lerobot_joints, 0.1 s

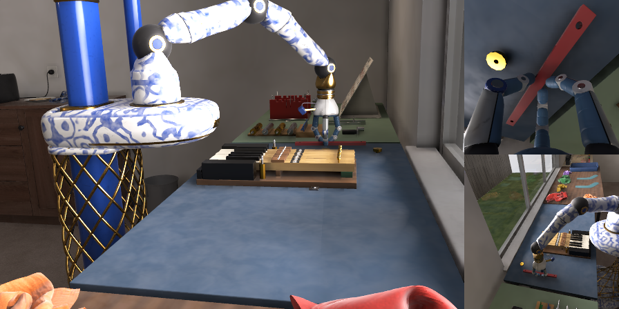R joints -38 68 -3 66 4 46 -56, 529 347 791, 0 0 -100, -1 100 0, 18, tips 0 -20 146, 11 10 144, -12 9 144. Torso joints 585. Base. Camera 603 -1296 1137, -24 94 -23, 97 23 -5
{"j1.pos": -38.0, "j2.pos": 67.7, "j3.pos": -2.8, "j4.pos": 66.2, "j5.pos": 3.7, "j6.pos": 46.3, "j7.pos": -56.0, "grip.pos": 12, "thumb_x.pos": 0.0, "thumb_y.pos": -20.1, "thumb_z.pos": 145.9, "index_x.pos": 11.2, "index_y.pos": 9.6, "index_z.pos": 144.0, "middle_x.pos": -12.3, "middle_y.pos": 9.3, "middle_z.pos": 143.5, "t1.pos": 585.4, "forward.pos": 0.0, "left.pos": 0.0, "turn_left.pos": 0.0}

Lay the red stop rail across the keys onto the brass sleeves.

{"j1.pos": -37.9, "j2.pos": 62.3, "j3.pos": -2.7, "j4.pos": 68.6, "j5.pos": 3.2, "j6.pos": 49.3, "j7.pos": -55.9, "grip.pos": 2, "thumb_x.pos": 0.0, "thumb_y.pos": -12.2, "thumb_z.pos": 142.4, "index_x.pos": 7.7, "index_y.pos": 4.6, "index_z.pos": 141.8, "middle_x.pos": -9.4, "middle_y.pos": 4.7, "middle_z.pos": 141.8, "t1.pos": 585.5, "forward.pos": -0.1, "left.pos": -0.1, "turn_left.pos": 0.0}
